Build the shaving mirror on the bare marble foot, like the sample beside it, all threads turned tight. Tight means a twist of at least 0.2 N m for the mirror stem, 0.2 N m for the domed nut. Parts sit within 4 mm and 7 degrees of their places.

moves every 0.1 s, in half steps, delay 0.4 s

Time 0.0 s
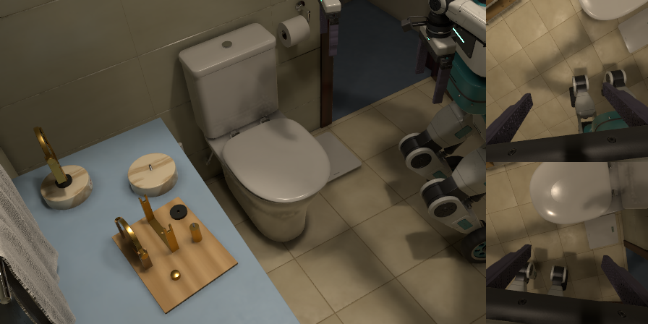C545 R542743618500600500488500599128e589688676 L604733540500600500487500599128e646680479

hold
B501500503
B504500509
B508500519
B512500529
R499500498 B516501537
B520501545
L501500497 B523501553
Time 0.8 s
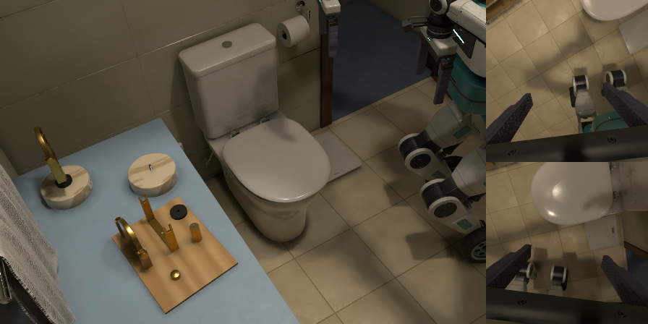C545 R541743616500600500486500599128e587688675 L604733538499600500486500599128e647680479

R499502498 B526501560
R501500497 B528502566
B530502571
B532502574
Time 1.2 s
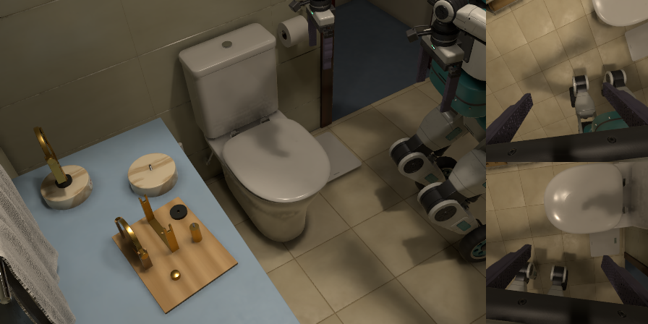C545 R532743597500600500474500597128e573688663 L604733528499600500473500596128e654680475

B533502577
B534503579
B534503580
B533502579
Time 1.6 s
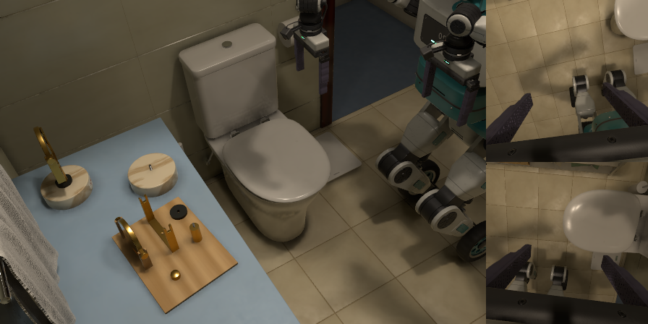C545 R523743560500600500452500588128e545688631 L609733510499600500451500587128e671680470

B532502577
R500500500 B532502573
B530502569
B528502565
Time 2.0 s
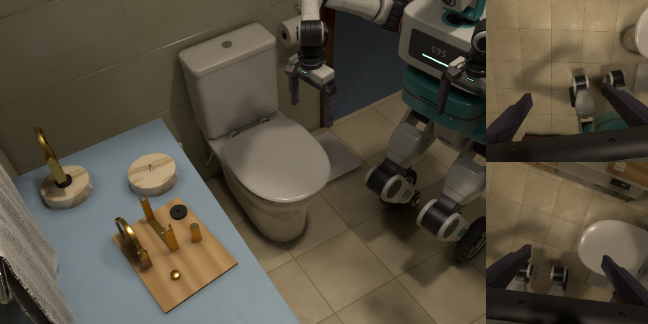C545 R522743520500600500432500573128e527688594 L618733493499600500431499573128e689680469

B525502559
B522501552
B519501544
R499500503 B515500536
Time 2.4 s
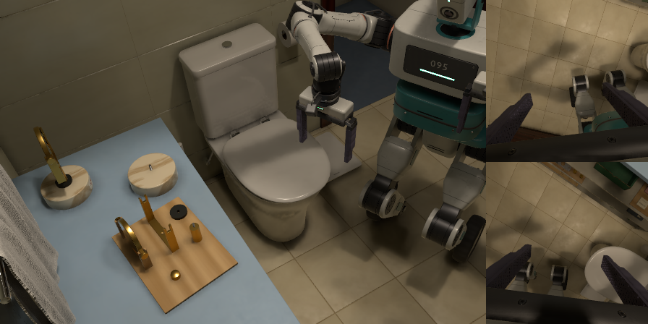C545 R529743489500600500419500559128e519688567 L628733481499600500419499558128e700680471

B511500527
L498500501 B508500518
R498498501 B504500508
B504500500
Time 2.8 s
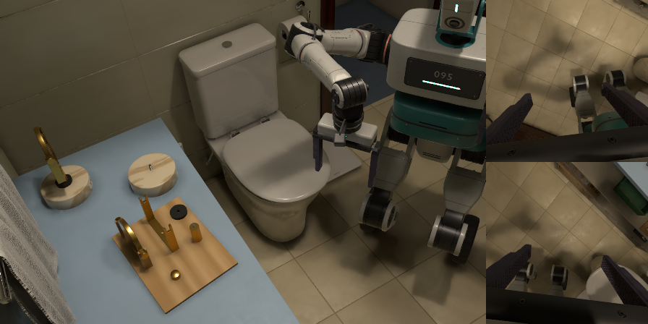C545 R538743467500600500411500546128e517688540 L638733474499600500411499545128e711680475

B510500494
B520500490
B530500486
B539499482
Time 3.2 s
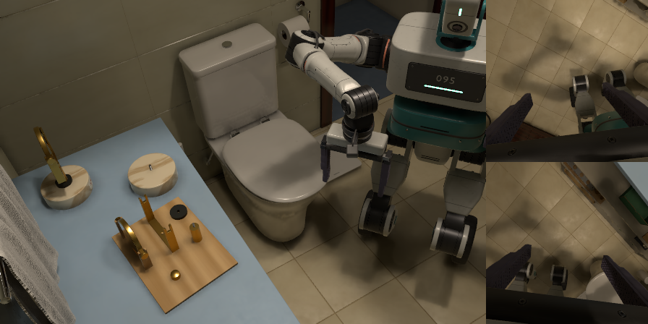C545 R541743460500600500409500542128e517688530 L640733471499600500409500541128e714680476

B546499478
R498502501 L497500499 B553499475
R498502501 B558499472
B562498470
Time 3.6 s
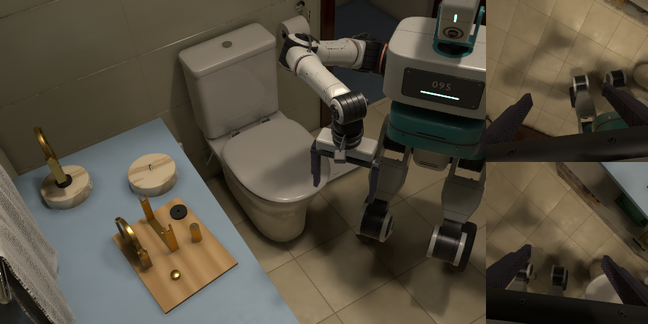C545 R533743454500600500411500545128e513688526 L633733462499600500410500544128e709680467

B565498469
B567498468
B568498468
B566498468
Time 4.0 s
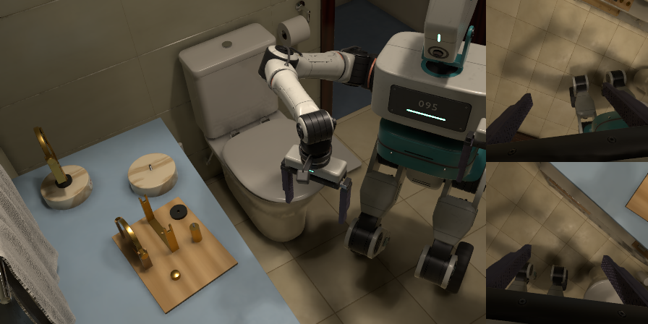C545 R511743439500600500415500553128e496688512 L611733437499600500415500552128e685680433

B563498469
B560498471
B555499474
B548499477
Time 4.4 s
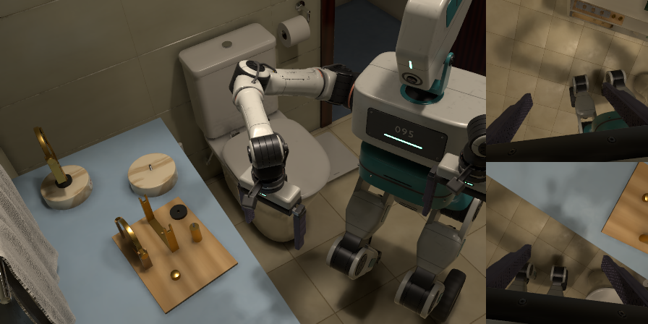C545 R485743424500600500421500561128e477688498 L584733413500600500420500561128e657680401

B541499480
B533499484
B524500488
B515500493
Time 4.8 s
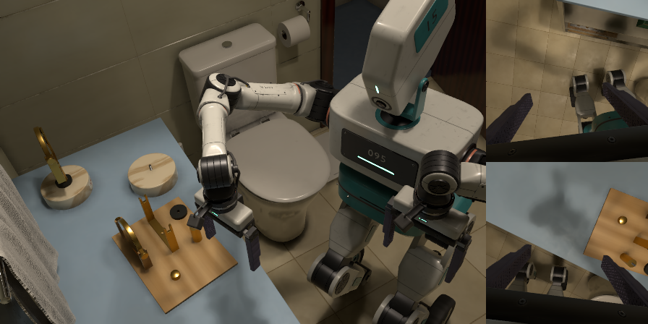C545 R463743414500600500426500567128e461688489 L561733395500600500426500567128e633680377

R503498501
hold
hold
hold
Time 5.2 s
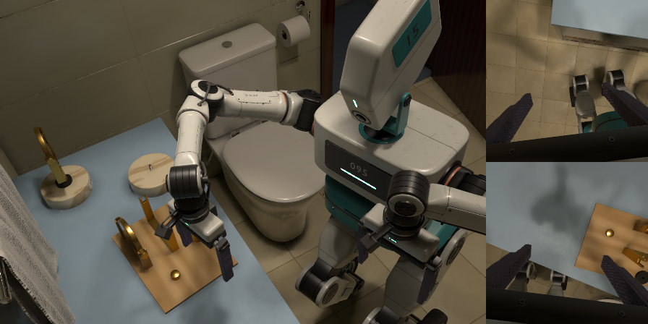C545 R452743411500600500429500570128e454688485 L550733387500600500428500570128e622680368

hold
hold
hold
R493506519500502500460
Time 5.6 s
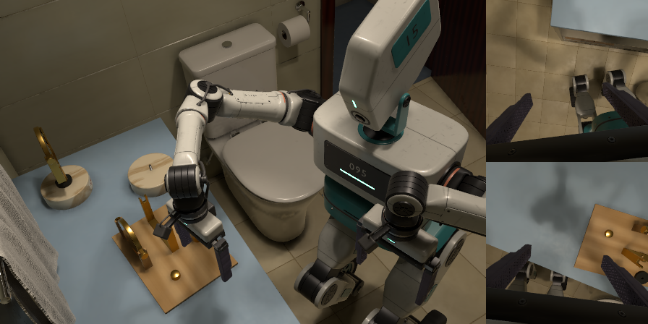C545 R452743411500600500429500570128e453688485 L550733387499600500428500570128e620680367

R483514539500504500460
R470522563500508500460
R463530581500510500460
R459532592500510500465
R458532595500512500500e479520593
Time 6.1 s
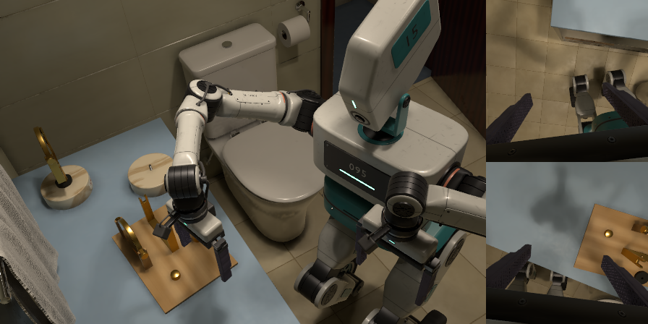C545 R451744413500600500429500571128e451688489 L550733387499600500428500570128e620680367

R458534595502512499500e487522592
R459534596502510499500e491528590
R458534595502510499500
R458532595502512499500
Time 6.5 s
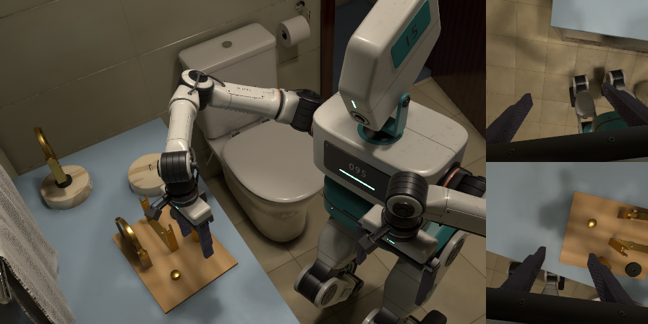C545 R443750431499600499435500576070e445693509 L549733387499600500428499570128e620680366

R458534595502512499500
R458534595500512500500
R458536595500510500500
R460540589503510501500
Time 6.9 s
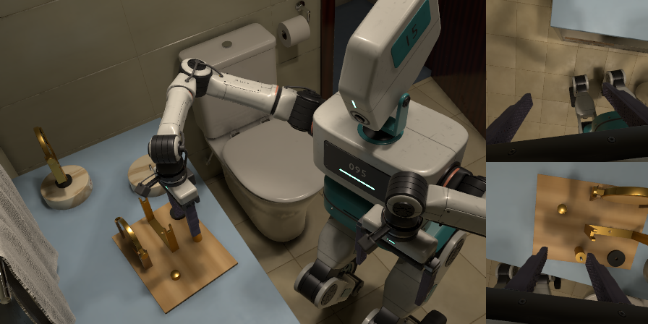C545 R435757450500600499441500581070e444698524 L549733387499600500428499570128e620680366

R467556572503510501500
R476570553
R486564531500502500500
R494548511500502500500
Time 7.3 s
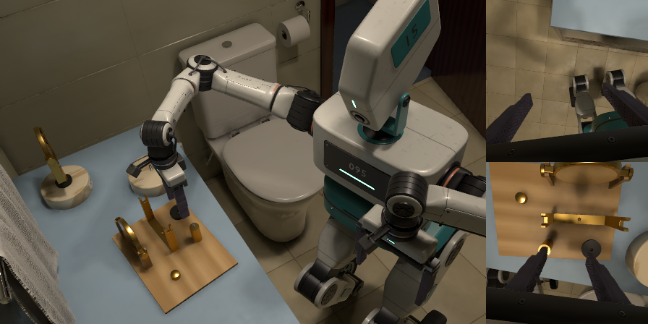C545 R425765471500600499448501585070e446708543 L549733387499600500428499570128e621680366

R498524501
R499506498
R502500499
hold
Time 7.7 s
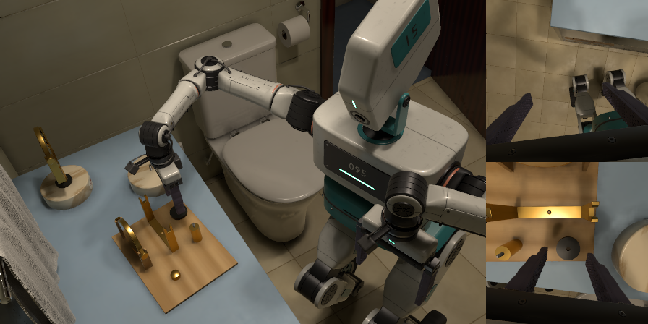C545 R420778483500600499452501588070e450716552 L549733387499600500428500570128e620680366

R500502500
R500516500
R500530500
R500534500
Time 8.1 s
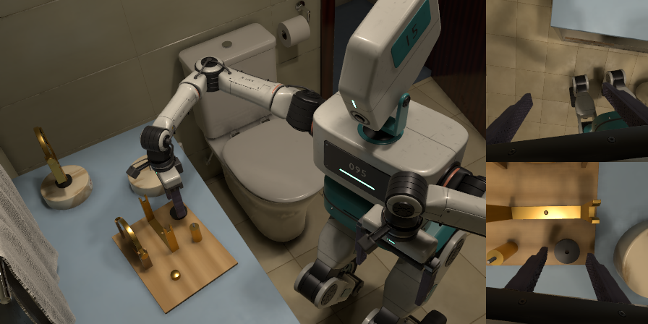C545 R420781483500600500453500588070e450717552 L549733387499600500428500570128e620680366

R500530500
R500518500
hold
hold
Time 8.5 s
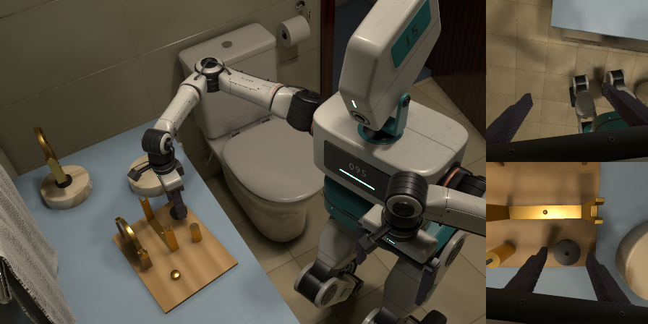C545 R420786483500600500453500588070e450718552 L549733387499600500428500570128e620680366

hold
R500500500500500500460
R500500500500500500460e501490497
R500500500500500500460e499494498
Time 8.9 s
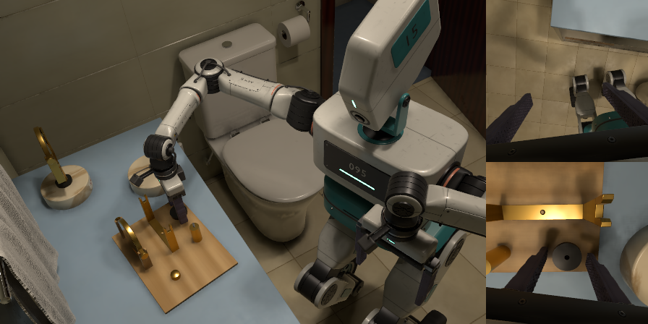C545 R420789483500600500453500588070e450718552 L549733387499600500428500570128e620680366

Re499500498
R499502503502500499460
R498502501501500502490
R500492500501500502490
R501474502500500500490
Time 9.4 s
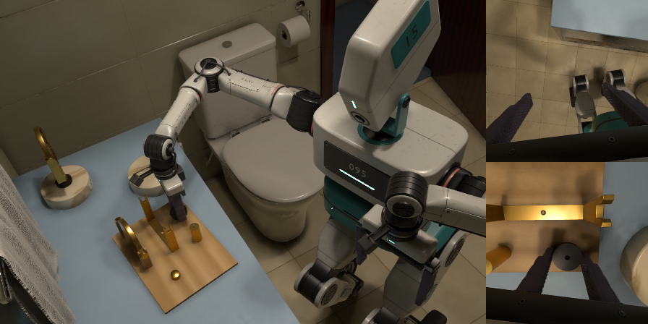C545 R420789483500600500453500588048e450718552 L549733387499600500428500570128e620680367

R493452510500502500500
R484434523500506500500
R473436541502510499500
R461450562502514499500
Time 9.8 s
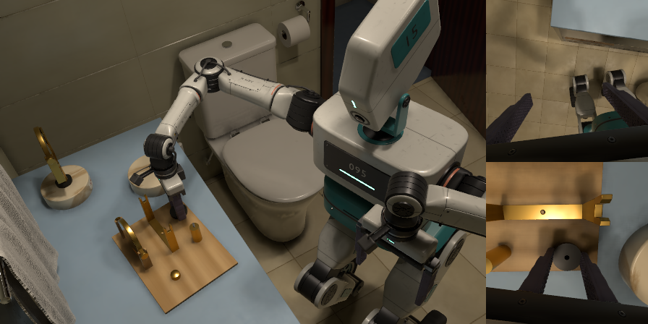C545 R420786483500600500452500588047e450717552 L549733387500600500428500570128e620680367

R451464576500518500500
R447474580500520500500
R447478580503518501500
R447478580503518501500
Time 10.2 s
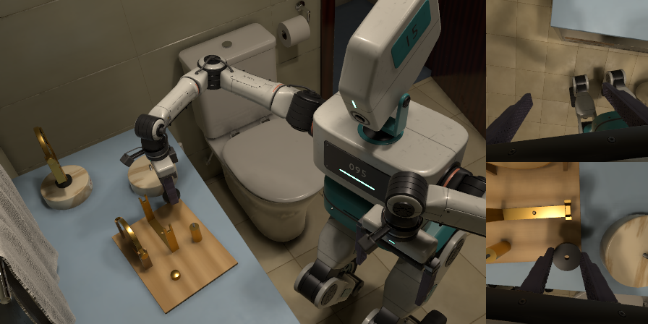C545 R415774490500600500457500591047e451717554 L549733387499600500428500570128e620680367

R451488576501518502500
R459502563501516502500
R470518545503510501500
R485530520
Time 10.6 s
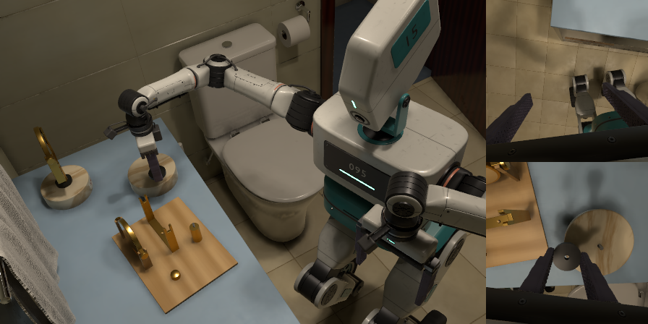C545 R402768510501600500473500596047e455720560 L549733387499600500428500570128e620680367

R494528507501502502500
R499514503
hold
hold
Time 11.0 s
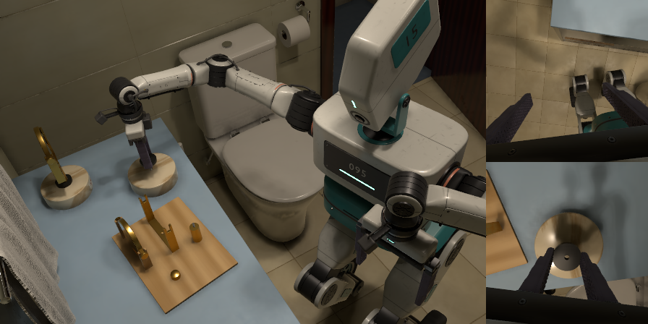C545 R396771520500600500480500598047e456721561 L549733387499600500428500570128e620680367

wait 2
R501500497
R501504497
R502508499
R501510502
R500510500
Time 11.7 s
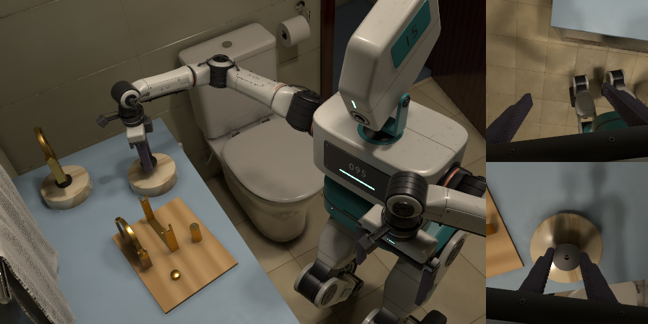C545 R396773520500600500481500598047e456722562 L549733387499600500428500570128e620680367

R500510500
R500510500
R500510500
R500510500
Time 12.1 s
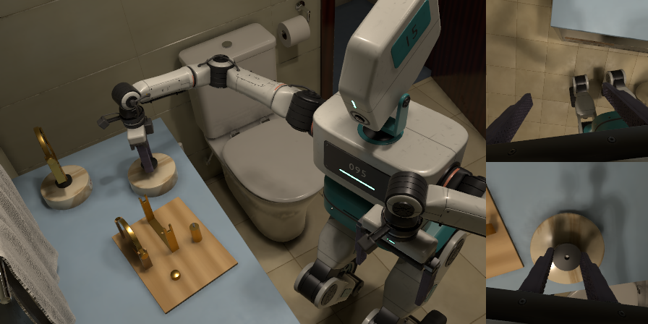C545 R396774520500600500481500598047e456722562 L549733387499600500428500570128e620680367

R500510500
R500510500
R500510500
R500508500
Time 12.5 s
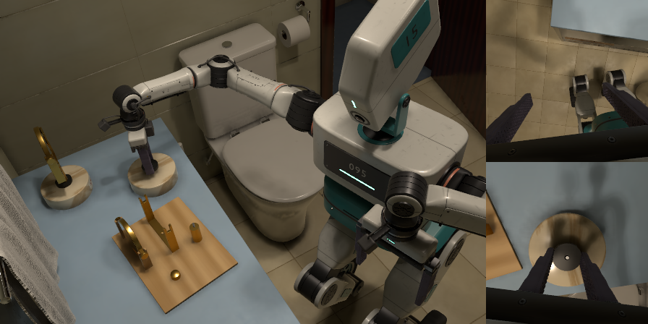C545 R396776520500600500481500598047e457722562 L549733387499600500428500570128e620680367

R500504500
hold
hold
R500500500500500500516
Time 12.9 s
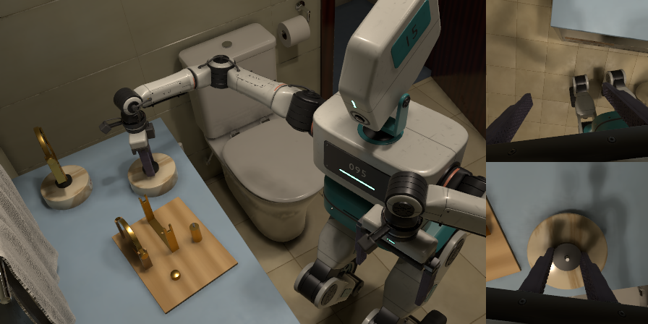C545 R396779520500600500481500598047e457723562 L549733387499600500428500570128e620680367

hold
hold
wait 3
R500490500
R502472499
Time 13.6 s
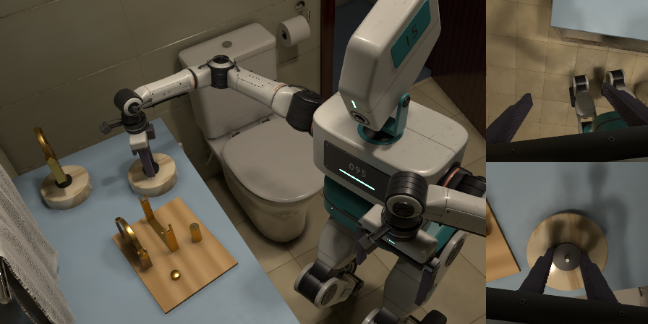C545 R396779520500600500481500598063e457723562 L549733387499600500428500570128e620680367

R509458487500500500484
R522450466
R536458444
R547474425
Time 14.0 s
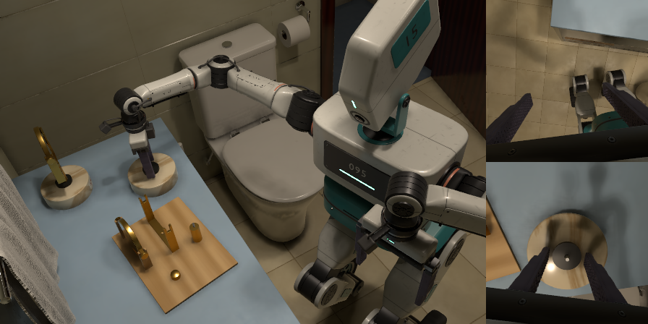C545 R396778520500600500481500598063e457723562 L549733387499600500428500570128e620680367

R553486416
R557490414
R557490414
R557488414
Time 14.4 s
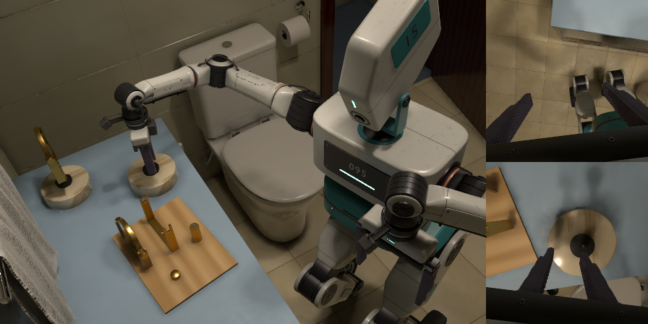C545 R402768511499600501481499598047e455721561 L549733387499600500428500570128e620680367

R556488412e480470461
R556488412
R555488415
R555490415
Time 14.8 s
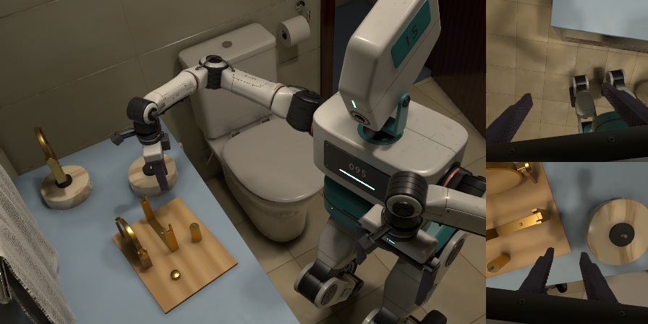C545 R414766492499600501481499598047e452718555 L549733387500600500428500570128e620680367

R552496421
R546510432
R533522452e491488467
R515532475e496498486
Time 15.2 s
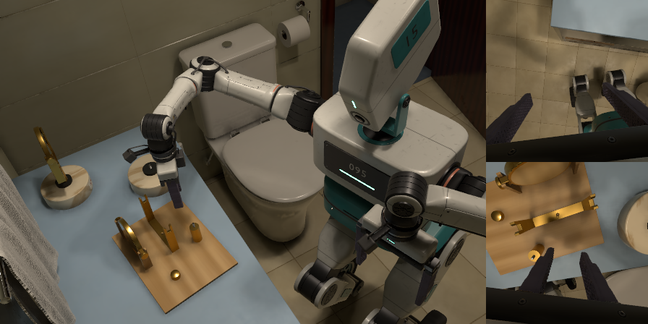C545 R428763470499600501481499598047e446710541 L549733387500600500428500570128e620680367

R503528492e498504496
R499516498
hold
hold
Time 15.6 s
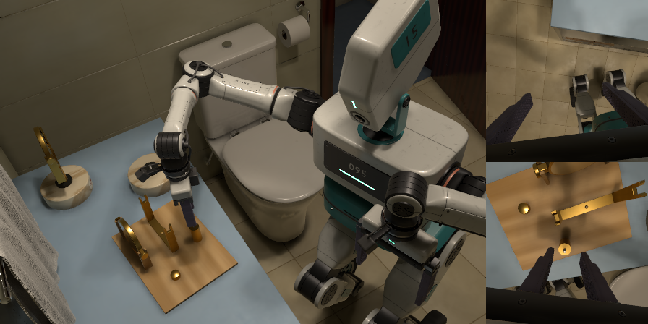C545 R435766460499600501481499598047e444707534 L549733387499600500428500570128e620680367

hold
R500518500
R501538502
R501554502
R500560500
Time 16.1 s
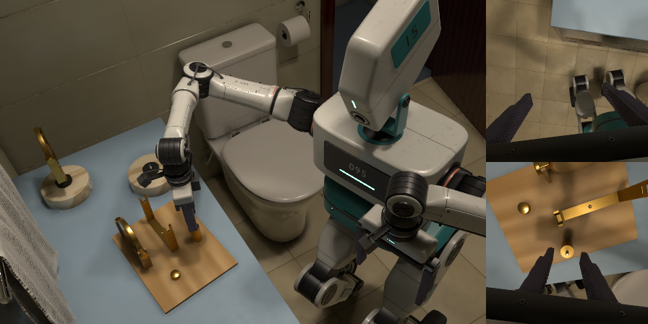C545 R435769459500600500481500598047e443708533 L549733387499600500428500570128e620680367

R500556500
R500542500
R500522500
hold
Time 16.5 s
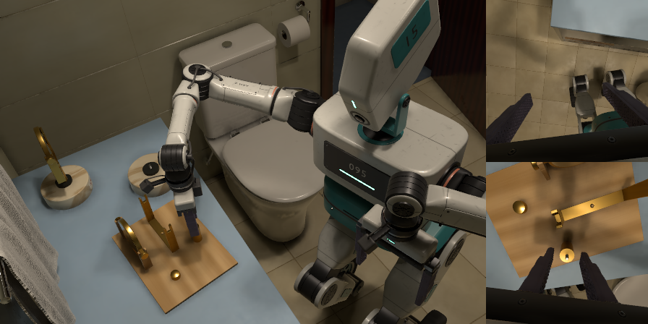C545 R435776459500600500481500598047e443710534 L549733387499600500428500570128e620680367

hold
hold
R500500500500500500460
R500500500500500500460
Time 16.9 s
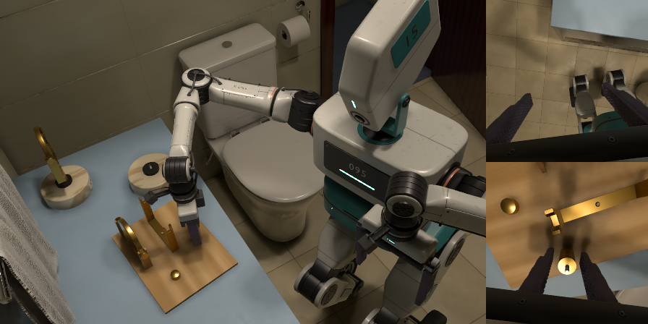C545 R436786459500600500481500598047e442713534 L549733387499600500428500570128e620680367

R500500500500500500460
hold
R500500500500500500463
hold
R498490501
R497472503
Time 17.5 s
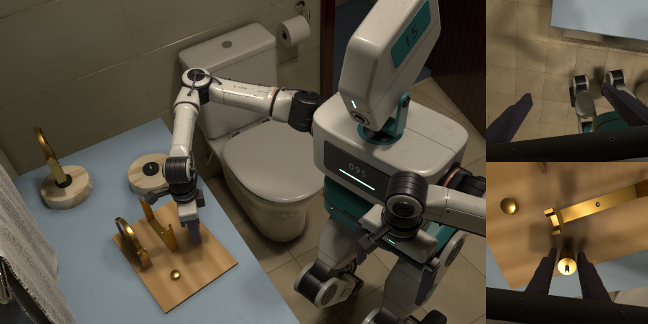C545 R436786459500600500481500598026e442713534 L549733387499600500428500570128e620680367

R490454516
R476448538
R461454558
R451468576
